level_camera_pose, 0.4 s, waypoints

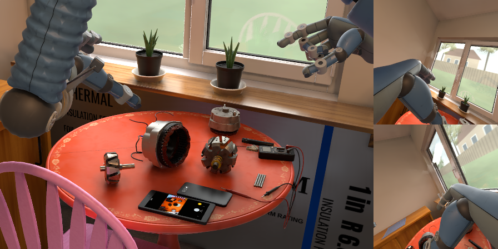R 309 307 1211, -88 44 -17, -31 -28 91, 77, tips 27 4 198, 27 145 200, 11 70 119, -18 64 106. L -149 297 970, 52 40 75, 57 49 -66, 154, tips 26 17 196, 37 -167 199, 7 -168 200, -22 -169 194. Camera 671, 2 39 92, 100 -5 0
R577577553412544483469472591077t500500500i500500500m500500500r500500500 L463574492552540575557549434154t500500500i500500500m500500500r500500500

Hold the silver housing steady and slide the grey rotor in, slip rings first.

R561577556444574463427477565077 L469569509540563566511569428154
